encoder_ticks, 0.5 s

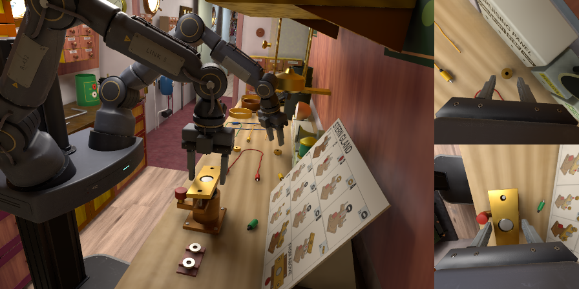R joints -29 43 -15 81 -10 64 -76, 524 -74 124, 0 0 -100, 99 16 0, 64. L joints 7 43 -10 74 -34 46 57, 605 404 64, 21 27 -94, 79 -61 0, 45. Torso joints 542. Base. Camera 750 -629 453, -32 87 -38, 93 36 4
1715,2536,1876,2966,1931,2773,1179,64,2124,2539,1930,2891,1664,2574,2698,45,542,0,0,2048

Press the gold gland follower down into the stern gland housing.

1805,2482,1899,2958,1973,2801,1081,64,2129,2468,2053,3009,1633,2549,2494,23,544,0,0,2048
